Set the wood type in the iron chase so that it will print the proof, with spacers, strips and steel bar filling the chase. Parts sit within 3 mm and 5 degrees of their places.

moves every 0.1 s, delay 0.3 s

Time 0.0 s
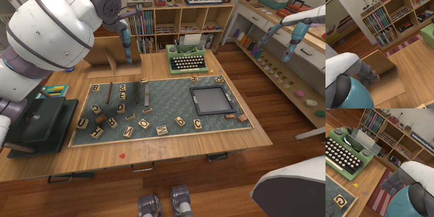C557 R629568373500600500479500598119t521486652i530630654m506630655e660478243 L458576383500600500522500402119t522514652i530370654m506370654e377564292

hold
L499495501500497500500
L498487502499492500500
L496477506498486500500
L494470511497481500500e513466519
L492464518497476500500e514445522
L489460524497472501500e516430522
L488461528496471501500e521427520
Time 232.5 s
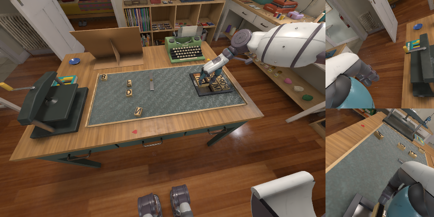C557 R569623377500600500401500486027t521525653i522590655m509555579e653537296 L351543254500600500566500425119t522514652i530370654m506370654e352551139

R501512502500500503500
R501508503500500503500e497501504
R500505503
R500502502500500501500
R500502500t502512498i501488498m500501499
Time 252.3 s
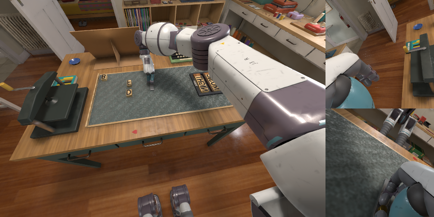C557 R481636398500600500511500401000t524546633i526577635m508554592e541551344 L351543254500600500566500425119t522514652i530370654m506370654e352551139

Rt501512493i502486493m500500496
Rm500500496
Rm500500496
R500498501m500500496
R500496500m500500496
R500492500
R500489500i503486493m500500496
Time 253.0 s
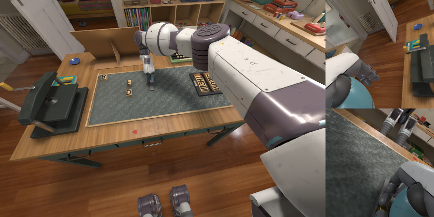C557 R481636398500600500511500401000t524546632i526577635m509555585e541551344 L351543254500600500566500425119t522514652i530370654m506370654e352551140

R500490500
R500493500
Rm500501498
R500498500
hold
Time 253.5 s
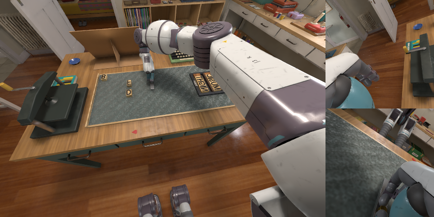C557 R481633398500600500511500401000t524546632i527576635m509555580e542550344 L351543254500600500566500425119t522514652i530370654m506370654e352551139

R500497499
R500492500
R500488500
R500486500
R503486499e506490502
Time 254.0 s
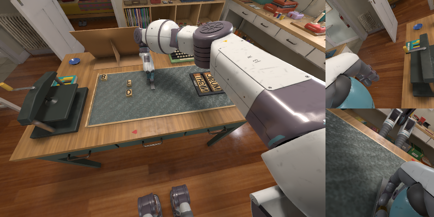C557 R481633398500600500511500401000t524546632i527576635m509556578e542549344 L351543254500600500566500425119t522514652i530370654m506370654e352551139

R510485498e515488503
R521485497e528486503
R534487496500499500500e538488504
R544490495e548488501
R551493494e553491499
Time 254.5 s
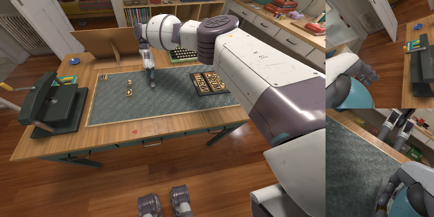C557 R484626397500600500511500401000t524546632i527576635m509556578e549544346 L351543254500600500566500425119t522514652i530370654m506370654e352551139

R556495494499499500500e555492496
R558497493e553492494
R558498492499499500500t503513494e553494491
R558498493e551494489
R558500493499499500500e547496488
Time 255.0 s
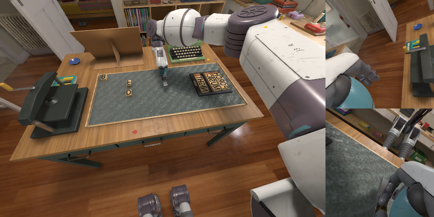C557 R507623394500600501513501401000t524546632i527576635m509556578e575539344 L351543254500600500566500425119t522514652i530370654m506370654e352551139

R558500493e544496487
R556500493t502514493i502485493e543497485
R552501493500499500500e539498485
R544503494e530499488
R533505496e522500490
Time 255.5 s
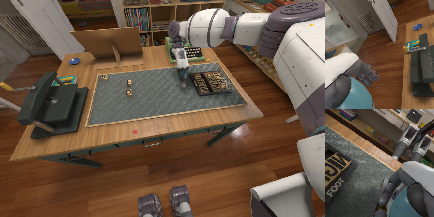C557 R537623391500600500514500401000t525546633i527576635m509556578e600537337 L351543254500600500566500425119t522514652i530370654m506370654e352551139

R523508497e512503495
R512505499e506501497
hold
hold
hold
